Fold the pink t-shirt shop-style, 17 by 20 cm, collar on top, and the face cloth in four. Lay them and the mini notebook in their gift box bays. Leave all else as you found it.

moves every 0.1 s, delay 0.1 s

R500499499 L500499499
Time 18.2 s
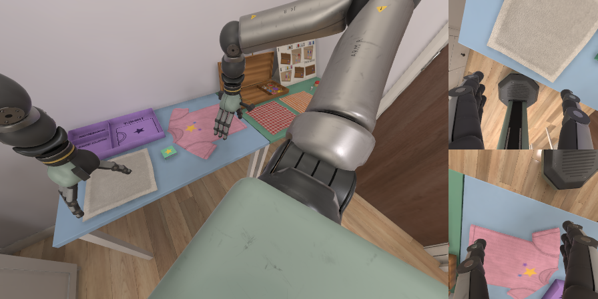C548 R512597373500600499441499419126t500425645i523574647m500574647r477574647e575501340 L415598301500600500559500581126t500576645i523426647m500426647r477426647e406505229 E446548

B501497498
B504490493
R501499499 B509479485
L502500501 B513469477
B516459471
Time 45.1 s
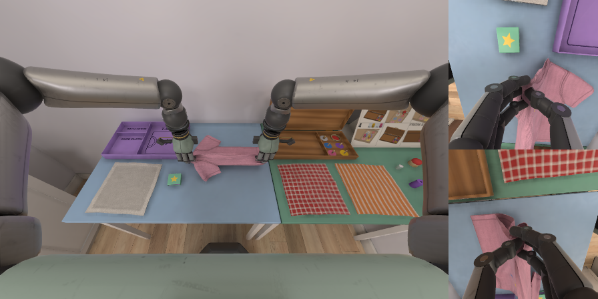C552 R546631342500600500500500400000t500490643i523488641m500507649r477494643e606532307 L466631342500600500500500600001t500511645i523502644m500492648r477505644e406530309 E500552

R501490498e499492499 L499489499
R501484498e499488498 L499484498
R500481498e498483497 L499480498e502483497
R500478498e497479496 L499478498e504477495
R500475498e497480495 L499475498e503479495
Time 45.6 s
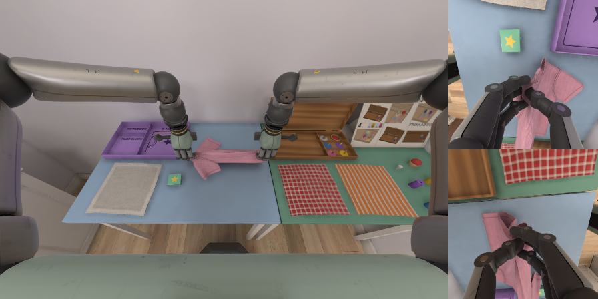C552 R546624342500600500500500400000t500490643i523488641m500507649r477494643e606527306 L466624342500600500500500600001t500511645i523502644m500492648r477505644e406526308 E500552

R501474498e499484495 L499475497e501483494
R500474498500500500500e498481494 L500474498e503481494
R500474498e496477493 L499474498e504478492
R500474497e497480493 L499474497e503480492
R501474497e499485493 L499475497
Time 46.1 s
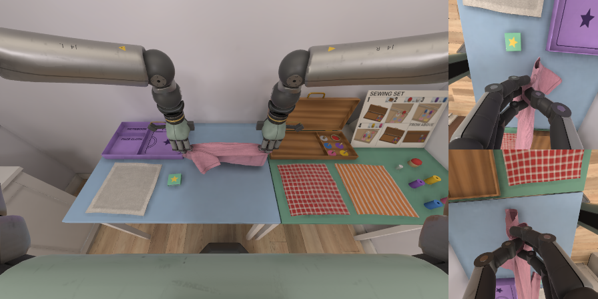C552 R546609341500600500500500400000t500490643i523488641m500507649r477494643e605513301 L466609341501600500500500600001t500511645i523502644m500492648r477505644e407512303 E500552

R501475497e499487494 L499475497
R500475496e497483492 L499475496e503482492
R500475496e495479490 L500474496e505478490
R501475495e496481490 L500474495e505481490
R500474494e498485491 L499475494e503485491
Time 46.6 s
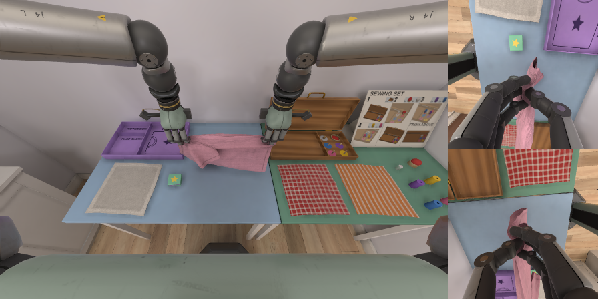C552 R546596340500600500500500400000t500490643i523488641m500507649r477494643e604504296 L466595340501600500500500600001t500511645i523502644m500492648r477505644e407503298 E500552

R500474494500500500500e497483490 L499475494e504483490
R500475494e495480487 L499475494e505480487
R500475493e496482488 L500475493e505482488
R500475492e498487490 L500475492
R501477492e498489491 L499477492
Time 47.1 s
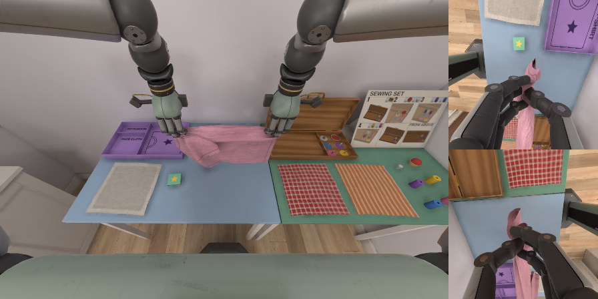C552 R546583337500600500500500400000t500490643i523488641m500507649r477494643e604495290 L466582337501600500500500600001t500511645i523502644m500492648r477505644e408494291 E500552

R500480493e496487490 L499480493e504487490
R500483494e495486490 L500483494e506486489
R500487495e495489492 L500487495e506489492
R501493497e496494496 L499493497
hold
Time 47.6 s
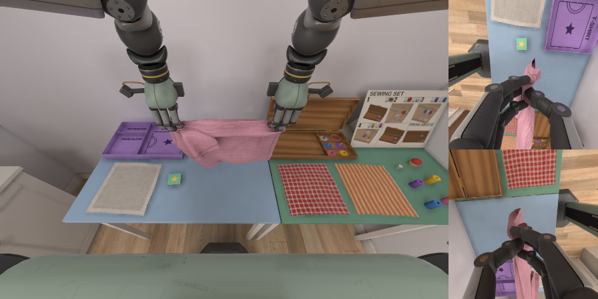C552 R546575335500600500500500400000t500490643i523488641m500507649r477494643e602489285 L466575335501600500500500600001t500511645i523502644m500492648r477505644e409488286 E500552

hold
hold
L500499498
hold
hold
